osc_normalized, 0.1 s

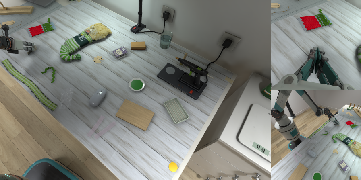R 710 407 790, 61 25 -75, 39 -92 0, 1. Camera 405 -492 1463, 45 25 -86, 49 -87 0

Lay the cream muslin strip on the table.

[0.000, 0.000, 0.000, 0.000, 0.000, 0.000, 1.00]
